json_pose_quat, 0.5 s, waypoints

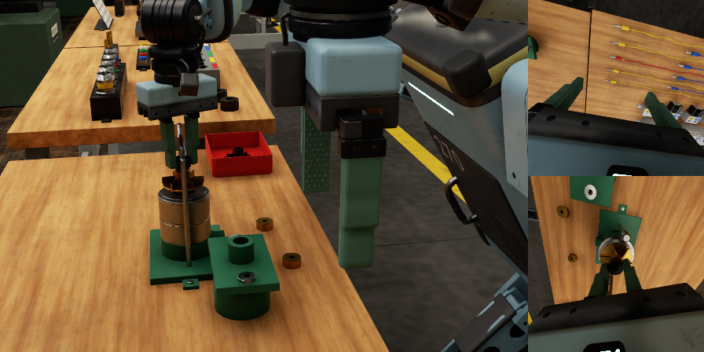R 523 -101 169, -1 1 -100, 90 43 0, 25. L 419 457 327, 0 0 -100, 0 100 0, 110. Base. Camera 520 867 516, -12 -92 -37, -99 13 -1
{"right": {"position": [0.523, -0.101, 0.169], "rotation": [0.005, -0.535, -0.845, -0.002], "gripper": 0.025}, "left": {"position": [0.419, 0.457, 0.327], "rotation": [0.000, -0.001, 1.000, 0.000], "gripper": 0.110}, "base": [0.000, 0.000, 0.000]}

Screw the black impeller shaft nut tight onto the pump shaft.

{"right": {"position": [0.522, -0.100, 0.167], "rotation": [0.006, -0.910, -0.414, 0.001], "gripper": 0.016}, "left": {"position": [0.419, 0.458, 0.327]}}
